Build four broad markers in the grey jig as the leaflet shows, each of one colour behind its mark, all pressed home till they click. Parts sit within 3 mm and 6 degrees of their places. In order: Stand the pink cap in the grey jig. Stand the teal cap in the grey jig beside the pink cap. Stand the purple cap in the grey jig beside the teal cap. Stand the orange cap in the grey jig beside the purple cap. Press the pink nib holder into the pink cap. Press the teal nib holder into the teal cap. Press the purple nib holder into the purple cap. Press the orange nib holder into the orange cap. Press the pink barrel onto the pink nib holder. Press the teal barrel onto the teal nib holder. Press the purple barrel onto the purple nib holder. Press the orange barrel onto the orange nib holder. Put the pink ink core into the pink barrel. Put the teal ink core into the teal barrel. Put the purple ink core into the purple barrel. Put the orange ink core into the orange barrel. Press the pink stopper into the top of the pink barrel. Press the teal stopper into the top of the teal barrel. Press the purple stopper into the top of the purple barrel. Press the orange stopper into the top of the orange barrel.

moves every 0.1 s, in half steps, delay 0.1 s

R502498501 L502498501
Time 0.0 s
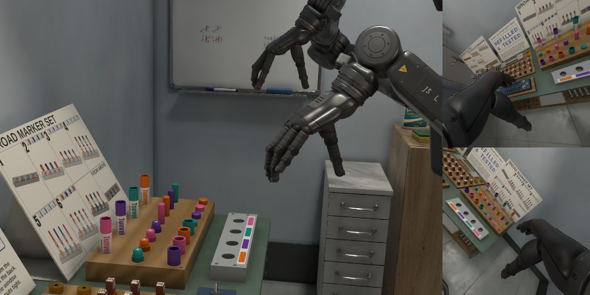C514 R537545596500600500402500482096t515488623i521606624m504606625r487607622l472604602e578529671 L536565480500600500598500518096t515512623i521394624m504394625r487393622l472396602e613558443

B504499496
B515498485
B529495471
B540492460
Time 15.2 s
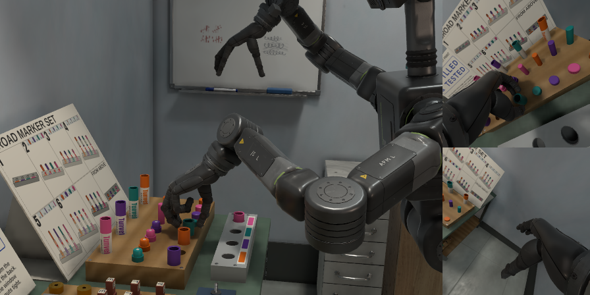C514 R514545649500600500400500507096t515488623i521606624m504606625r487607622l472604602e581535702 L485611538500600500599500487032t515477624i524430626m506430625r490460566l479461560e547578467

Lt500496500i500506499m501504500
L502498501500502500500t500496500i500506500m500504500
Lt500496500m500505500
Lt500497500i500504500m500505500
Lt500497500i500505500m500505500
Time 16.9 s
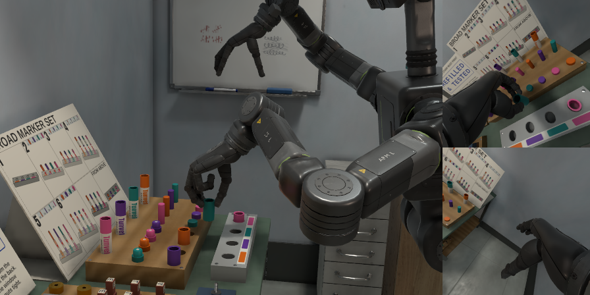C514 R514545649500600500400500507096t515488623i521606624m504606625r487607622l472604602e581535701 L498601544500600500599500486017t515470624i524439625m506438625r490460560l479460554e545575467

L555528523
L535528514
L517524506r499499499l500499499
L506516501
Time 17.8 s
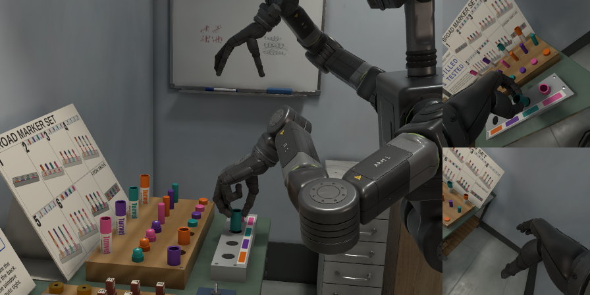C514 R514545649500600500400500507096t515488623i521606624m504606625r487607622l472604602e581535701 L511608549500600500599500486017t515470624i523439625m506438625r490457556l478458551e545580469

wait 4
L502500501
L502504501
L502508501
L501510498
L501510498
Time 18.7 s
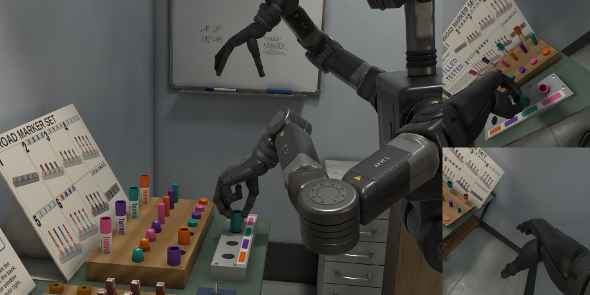C514 R514545649500600500400500507096t515488623i521606624m504606625r487607622l472604602e581535701 L511609549500600500599500486017t515470624i523439625m506438625r490457556l478458551e546580469

L503510499
L503510499
L503510499
L501510498
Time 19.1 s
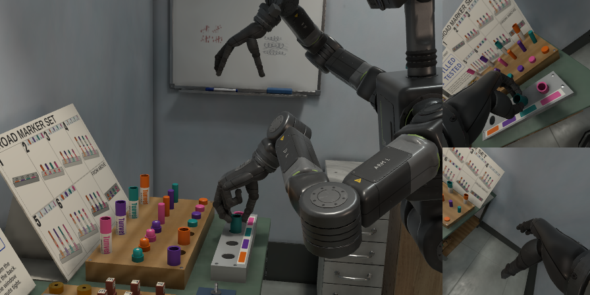C514 R514545649500600500400500507096t515488623i521606624m504606625r487607622l472604602e581535701 L511612549500600500599500486017t515470624i523439625m506438625r490457556l478458551e546582469

L501510498
L501508498
L503508499
L502508501t500486496
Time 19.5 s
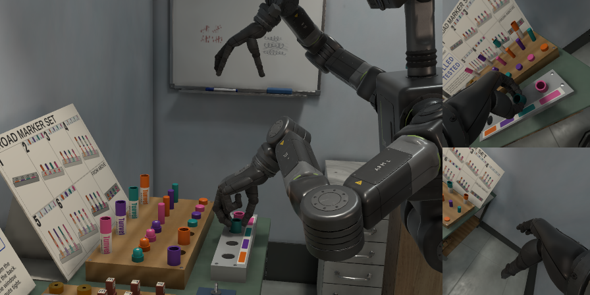C514 R514545649500600500400500507096t515488623i521606624m504606625r487607622l472604602e581535701 L511614549500600500599500486017t515470624i523439625m506438625r490457556l478458551e547583469

L502510501
L501510498
L501510498
L503512499
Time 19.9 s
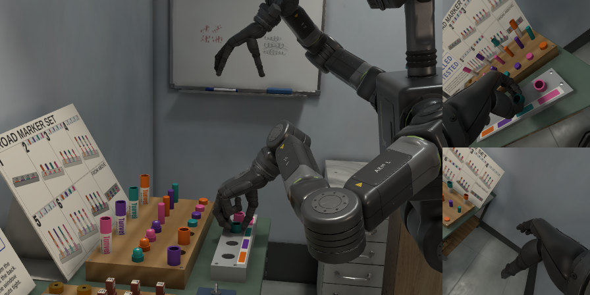C514 R514545649500600500400500507096t515488623i521606624m504606625r487607622l472604602e581535701 L511616550500600500599500486017t515470624i523439625m506438625r490457556l478458551e548584469

L503514499
L501498498
hold
hold
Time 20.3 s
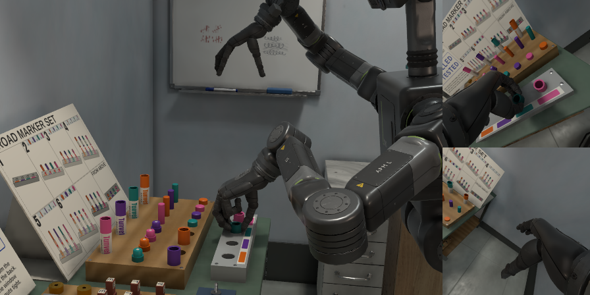C514 R514545649500600500400500507096t515488623i521606624m504606625r487607622l472604602e581535701 L511616550500600500599501486017t514470624i523439625m506438625r490457556l478458551e548584469

hold
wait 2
L504500497t501492498i500503499m500504499
L504500497500498500500t500501500i500501500m500501500
Li500499500m500499500
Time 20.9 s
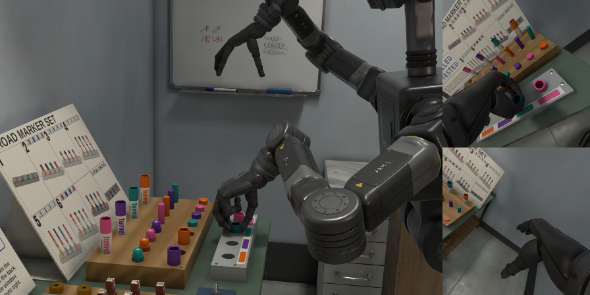C514 R514545649500600500400500507096t515488623i521606624m504606625r487607622l472604602e581535701 L511616549500600500599500486017t514471624i524439625m506438625r490457556l478458551e548584469

L503496499t500502500i500498500m500498500
L503486499t500502500i500497500m500497500
L501470498t500503500i500497500m500497500
L492460485t500505500i500493500m500494500r500501504l500501503
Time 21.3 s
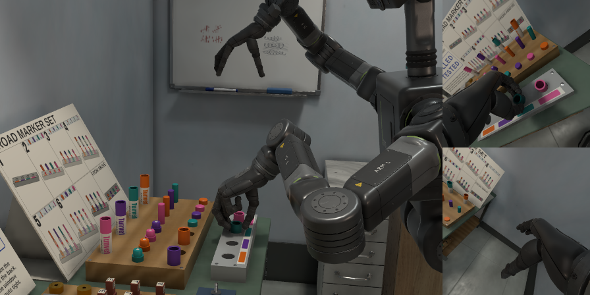C514 R514545649500600500400500507096t515488623i521606624m504606625r487607622l472604602e581535701 L511615549500600500599500487023t514473624i524436625m506435625r490457556l478458551e547584469

L480458467t501503500
L466462440r500502507l501502506
L455468422l500501503
L446474411r500500503
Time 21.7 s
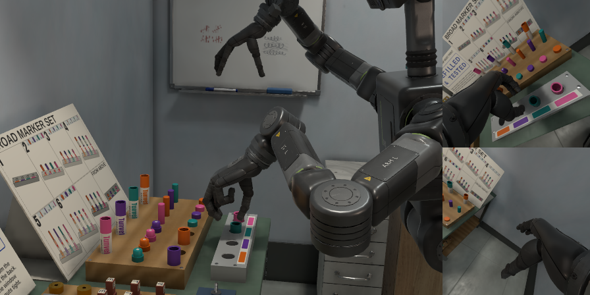C514 R514545649500600500400500507096t515488623i521606624m504606625r487607622l472604602e581535701 L505607541500600500599500487032t515477624i524430625m506430625r490459561l478460555e549579465

L443480409r500500502l500500502
L443484409r500500502e541472459
L446488408e539474463
L447494409r500500502l501500502e536480470
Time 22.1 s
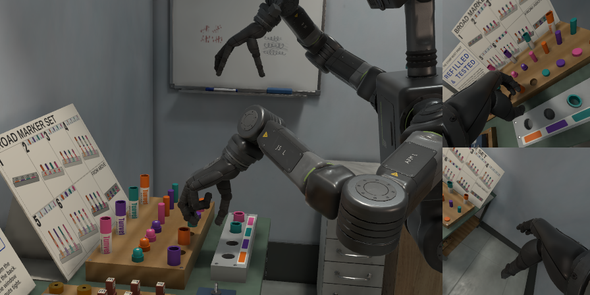C514 R514545649500600500400500507096t515488623i521606624m504606625r487607622l472604602e581535701 L493604523500600500599500487032t515477624i524430625m506430625r490459564l478461558e558573455

L447498414r500501501
L453504425
L462512438
L478524461
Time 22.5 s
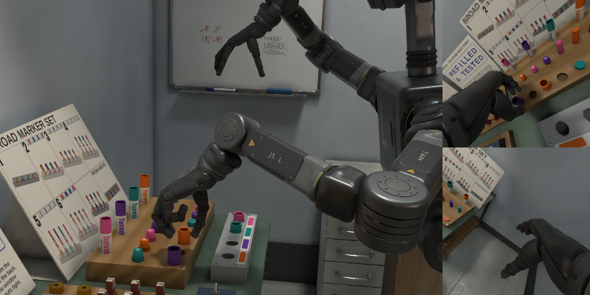C514 R514545649500600500400500507096t515488623i521606624m504606625r487607622l472604602e581535701 L483604506500600500599500487032t515477624i524430625m506430625r490460566l479461559e564570450

L490530480
L499528493
L501520498
hold
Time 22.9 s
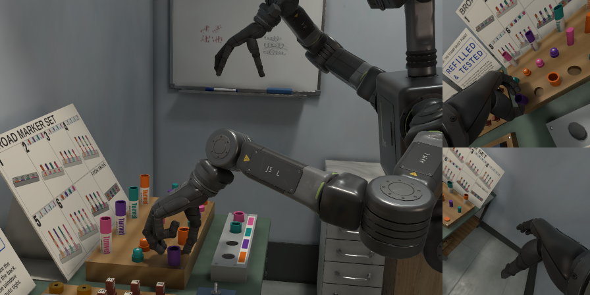C514 R514545649500600500400500507096t515488623i521606624m504606625r487607622l472604602e581535701 L481610502500600500599500487032t515477624i524430625m506430625r490460566l479461559e565572449

hold
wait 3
L503498504
hold
hold
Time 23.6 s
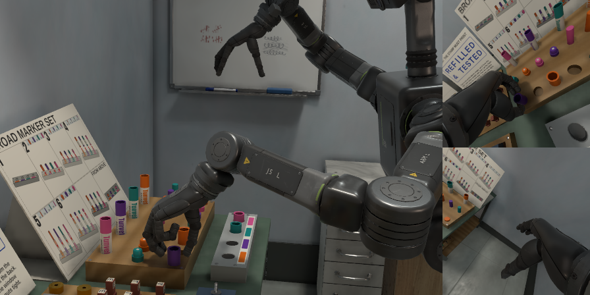C514 R514545649500600500400500507096t515488623i521606624m504606625r487607622l472604602e581535701 L481611503500600500599500487032t515477624i524430625m506430625r490460566l479461559e566572449

hold
Lt500495500i500505500m500505500
hold
L502498501500502500500i500505500m500505500
Lt500496500i500505500m500505500
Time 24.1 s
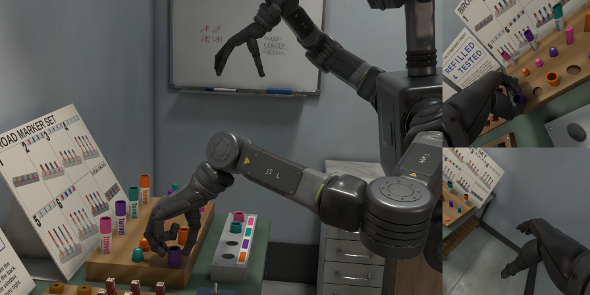C514 R514545649500600500400500507096t515488623i521606624m504606625r487607622l472604602e581535701 L481611503500600500599500487025t515474624i524433625m506433625r490460566l479461559e565572449

Lt500497500i500505500m500505500
Lt500496500i500505500m500505500
Lt499500500i500501500m500501500
Lt500494498i499502499m500503498
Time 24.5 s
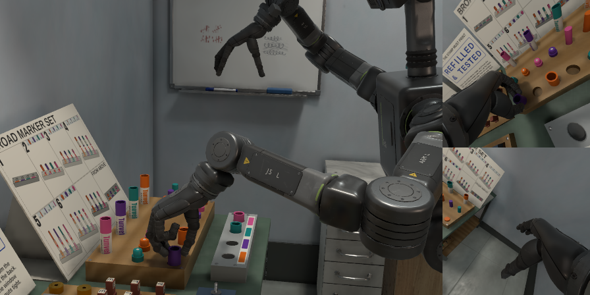C514 R514545649500600500400500507096t515488623i521606624m504606625r487607622l472604602e581535701 L481611503500600500599500486019t515472625i524438626m506437626r490460566l479461559e565572449

Lt501487496i499505498m500506497r500500497l500500497
L503490499t502483495i499507498m500508497
L503472499i499507498r500500497
L506452505m500508497r500500497l501499498
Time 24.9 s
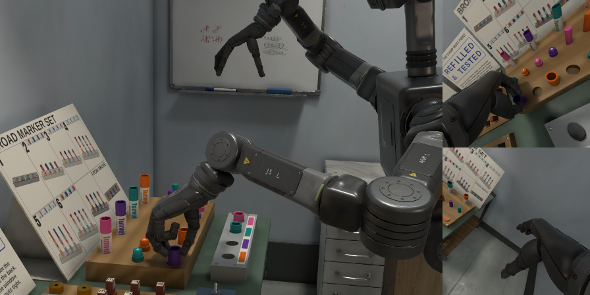C514 R514545649500600500400500507096t515488623i521606624m504606625r487607622l472604602e581535701 L481610503500600500599500486017t515470624i524438625m506437625r490460564l479460557e565572449

L516438518i498508498r500500497l501499498
L535442538l501499498
L555460561r500500497l500500498
L570486577
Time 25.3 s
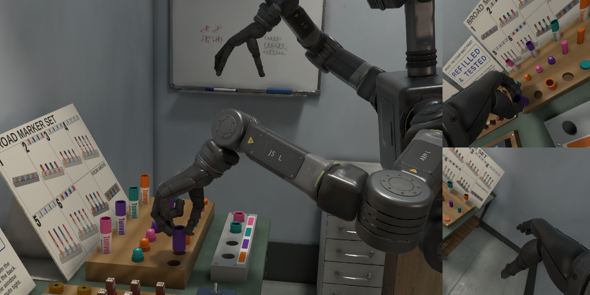C514 R514545649500600500400500507096t515488623i521606624m504606625r487607622l472604602e581535701 L484600506500600500599500486017t515470624i524438626m507437626r490460560l479460555e564570450

L576504584r500499497l500500498e484504510
L577520582
L569528574
L557532562r499499499l500499499
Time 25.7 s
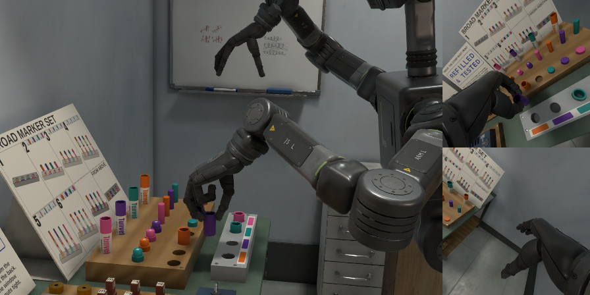C514 R514545649500600500400500507096t515488623i521606624m504606625r487607622l472604602e581535701 L498600522499600500599501486017t515470624i524438626m507437626r490459557l479460552e561570451

L544528547
L530524530
L517520517r500498499
L508514506
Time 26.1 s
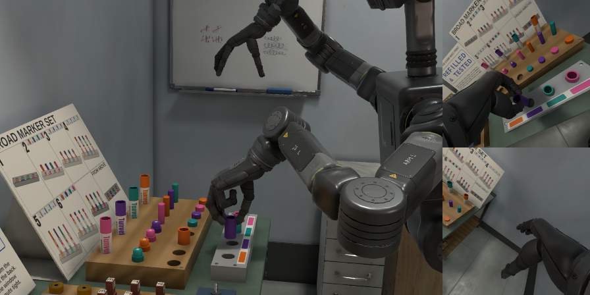C514 R513545649500600500400500507096t515488623i521606624m504606625r487607622l472604602e580535701 L508606532500600500599500486017t515470624i524438626m507437626r490459557l478459552e558575455

hold
hold
hold
hold
hold
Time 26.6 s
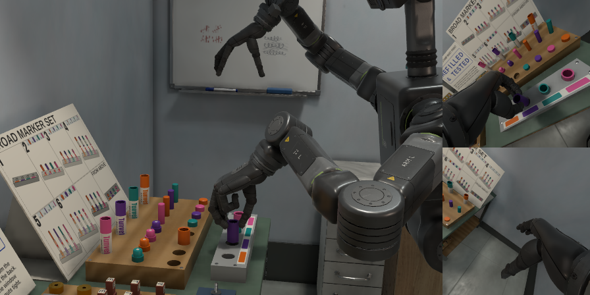C514 R514545649500600500400500507096t515488623i521606624m504606625r487607622l472604602e580535701 L509608533500600500599500486017t515470624i524438626m507437626r490457556l478458551e558576456

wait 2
L502500501501500503500
L502502501502500505500
L503504499
L503506499
L502508501
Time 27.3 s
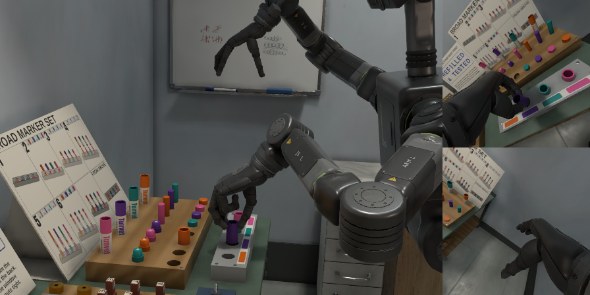C514 R514545649500600500400500507096t515488623i521606624m504606625r487607622l472604602e581535701 L508609533498600501599502486017t515470624i524438626m507437626r490457556l478458551e559577455

L502510501
L500510500
L501510498
L503510499
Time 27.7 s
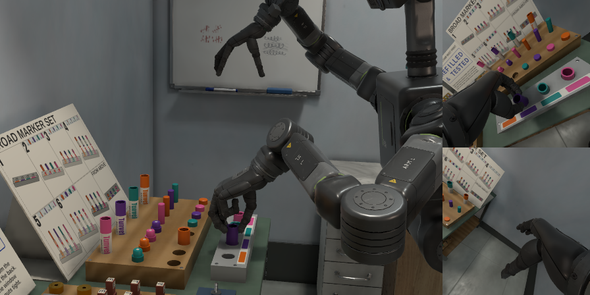C514 R514545649500600500400500507096t515488623i521606624m504606625r487607622l472604602e581535701 L508611533498600501599502486017t515470624i524438626m507437626r490457556l478458551e559578455

L503510499
L502508501
L502508501
L502510501
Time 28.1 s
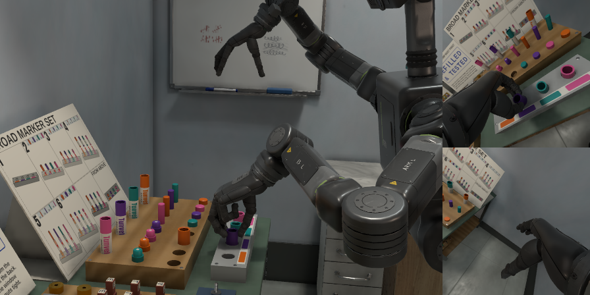C514 R514545649500600500400500507096t515488623i521606624m504606625r487607622l472604602e581535701 L508614533498600501599502486017t515470624i523438626m507438626r490457556l478458551e560578455

L501510498
L501510498
L503510499
L502510501
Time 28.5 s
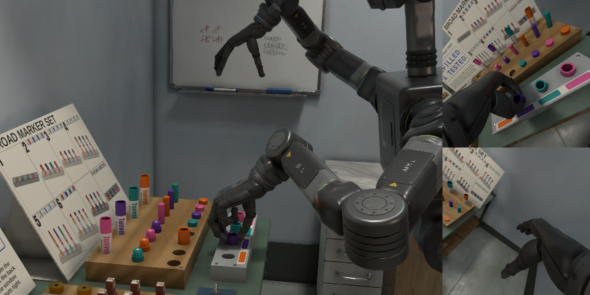C514 R514545649500600500400500507096t515488623i521606624m504606625r487607622l472604602e581535701 L508616533498600501599502486017t515470624i523439626m507438626r490457556l478458551e560579455

L503512499
L501498498500500500500
hold
hold
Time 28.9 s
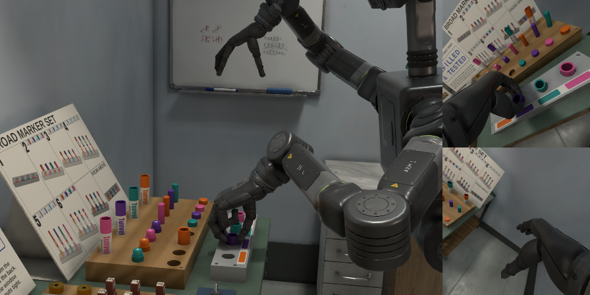C514 R514545649500600500400500507096t515488623i521606624m504606625r487607622l472604602e581535701 L508616533497600501599503486017t515470624i523439626m507438625r490457556l478458551e561580455

L502500501
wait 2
Lt500489497i500505498m499506498
L503500499500498500500t500496499i500502499m500502499
Lt500501500i500499500m500499500
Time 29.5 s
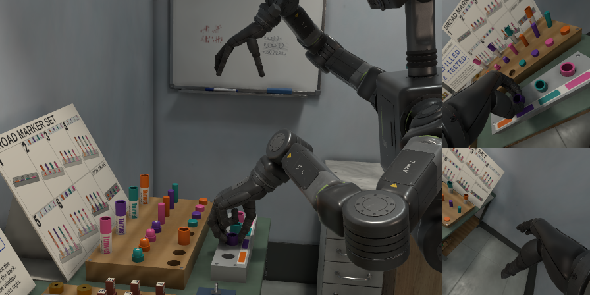C514 R514545649500600500400500507096t515488623i521606624m504606625r487607622l472604602e581535701 L508616533497600501599503486017t515470624i524439626m506438625r490457556l478458551e560580455

L502496501t500501500i499499500
L502482501t500502500i499498500m500498500
L498464499t500502500i500497500m500498500
L485446495t500506500i500492500m500493500r500501501l500501501
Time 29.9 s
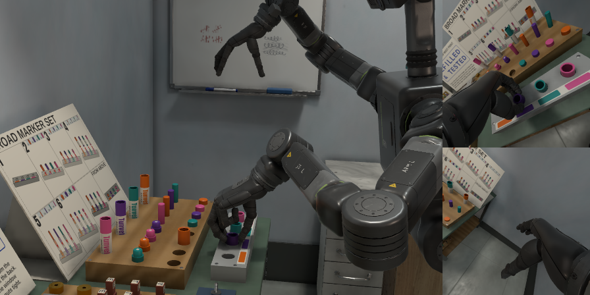C514 R514545649500600500400500507096t515488623i521606624m504606625r487607622l472604602e580535701 L508615533498600501599502487021t515472624i523437626m506436626r490457556l478458551e560579455

L465436490r500501502l500501504
L434444480499500497500t500503500i500495500m500496500r500502506l500501503
L412460475i500499500r500501504l501502504
L407486472499500497500r500503504l501501505
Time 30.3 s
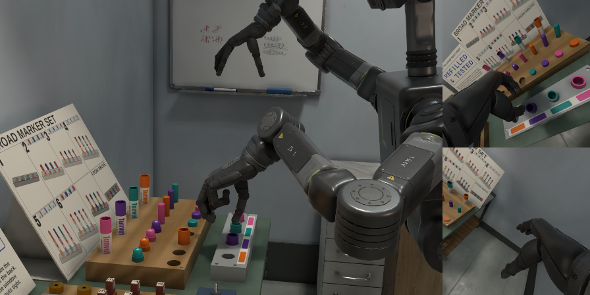C514 R514545649500600500400500507096t515488623i521606624m504606625r487607622l472604602e581535701 L501604531498600501599502487033t515477624i523429626m506430626r490458559l478460554e556575456

L419508475r500502503
L448528484r500501503
L476538491e501508503
L493534497
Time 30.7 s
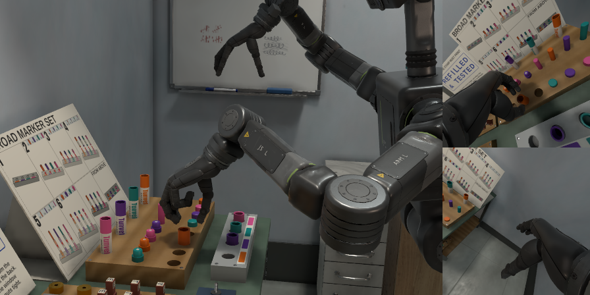C514 R513545649500600500400500507096t515488623i521606624m504606625r487607622l472604602e581535701 L485605527500600500599500487032t515477624i523430626m506430626r490461564l479461559e553576460

L499524497r500499501
L503512499500500500500r500499501
Lr500499501
Lr500500501
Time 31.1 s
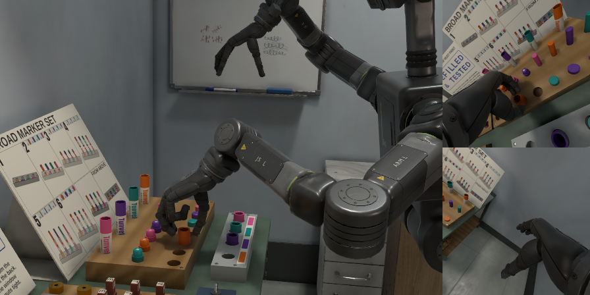C514 R514545649500600500400500507096t515488623i521606624m504606625r487607622l472604602e581535701 L484611527500600500599500487032t515477624i523430626m506430626r490460565l479461559e554577459

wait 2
Lt500496500i500506500m500506500
hold
Lt500496500i500506500m500506500
Lt500496501i500506500m500506500
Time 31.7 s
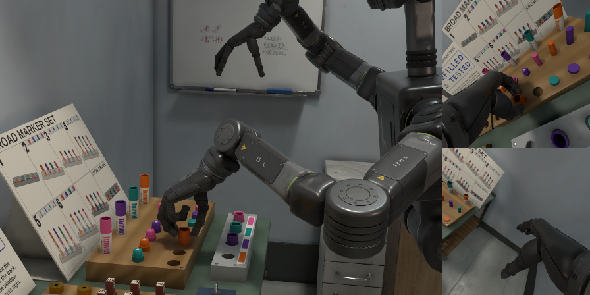C514 R514545649500600500400500507096t515488623i521606624m504606625r487607622l472604602e581535701 L484611527500600500599500487024t515474624i523435626m506435626r490460566l479461559e554577459

Lt500496500i500506500m500506500
Lt500496500i500506500m500506500
Lt500496499i500502499m500502499
Lt501489497i499504498m500504497r500499498l500500499
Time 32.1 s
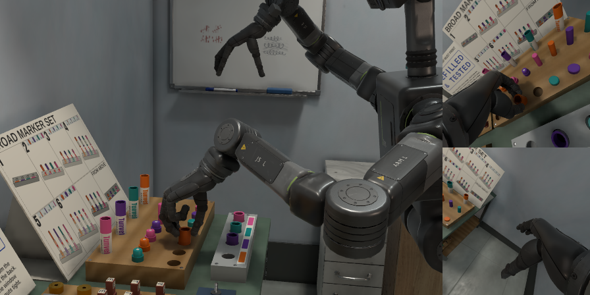C514 R514545649500600500400500507096t515488623i521606624m504606625r487607622l472604602e581535701 L484610527500600500599500487019t515473625i524439626m507439627r490460566l479461559e554577459

Lt501483495i499506497m499507496r500500497l500500497
Lt501483494i499508497
L500494500t501483495i499509497m499509496r500500497
L500482500t501484495r500500497l501499498
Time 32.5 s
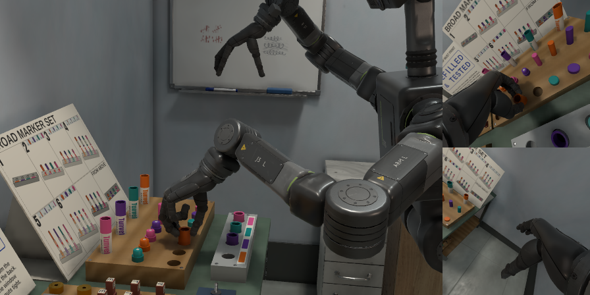C514 R514545649500600500400500507096t515488623i521606624m504606625r487607622l472604602e581535701 L484611527500600500599500487017t515470624i524439625m506439625r490460563l479461557e554577459

L503468499l501499498
L512462497r500500497l501499498
L524464491500502500500l500500498
L549476481
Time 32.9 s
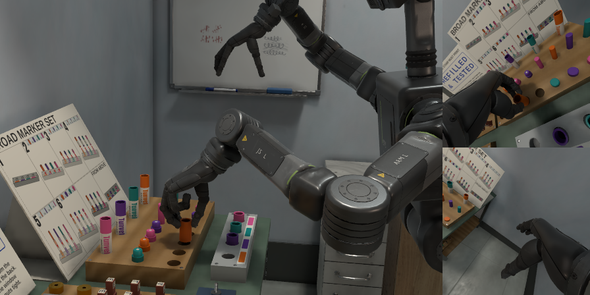C514 R514545649500600500400500507096t515488623i521606624m504606625r487607622l472604602e581535701 L485605526500600500599500487016t515470624i524439625m506439625r491460560l479460554e553575459

L571490471r500499498l500500498
L582504465
L577510467
L560514475m500508497r499499499l500499499
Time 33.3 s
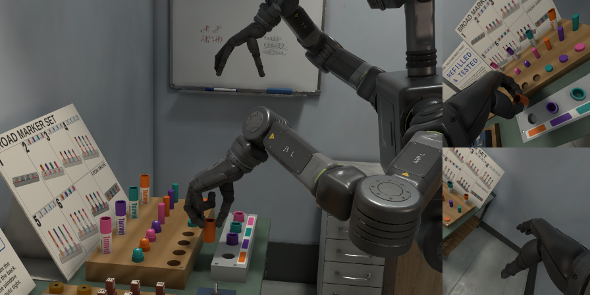C514 R514545649500600500400500507096t515488623i521606624m504606625r487607622l472604602e581535701 L499604520499600500599501486016t515470624i524439625m506439625r491459558l479460552e562573452

L543516483
L526516492
L513514495r500499499l500499499
L504510500
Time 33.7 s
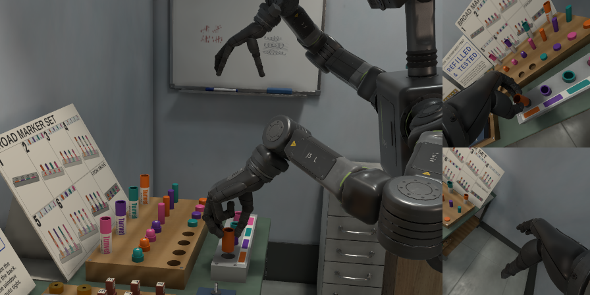C514 R514545649500600500400500507096t515488623i521606624m504606625r487607622l472604602e581535701 L506607517500600500599500486016t515470624i524439625m506439625r490458557l478459552e571571446

hold
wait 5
L501498498
L501500498
L501504498
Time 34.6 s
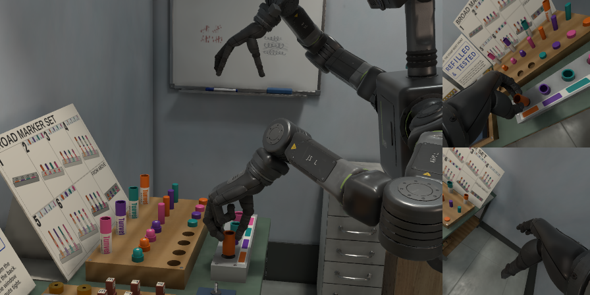C514 R514545649500600500400500507096t515488623i521606624m504606625r487607622l472604602e581535701 L506608517500600500599500486016t515470624i524439625m506439625r490458556l478458551e571571446

L503508499
L503510499
L502510501
L502508501
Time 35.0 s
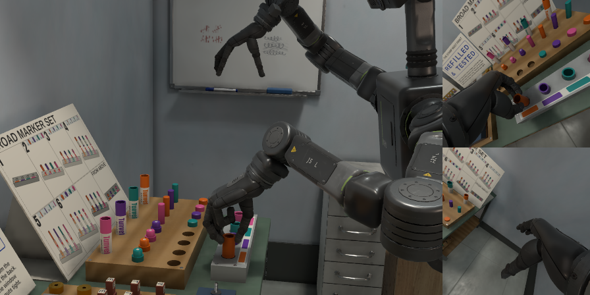C514 R514545649500600500400500507096t515488623i521606624m504606625r487607622l472604602e581535701 L506610517500600500599500486016t515470624i524439625m506439625r490458556l478458551e572571446

L502508501
L503510499
L503510499
L502510501
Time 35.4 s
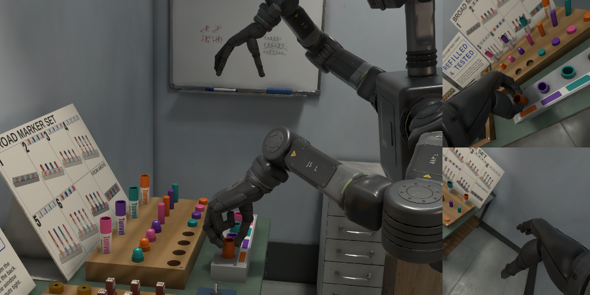C514 R514545649500600500400500507096t515488623i521606624m504606625r487607622l472604602e581535701 L506612517500600500599500486016t515470624i524439625m506439625r490458556l478458551e572572446

L500510500
L500510500t502484496i497510497r500499500
L503508499
L502508501
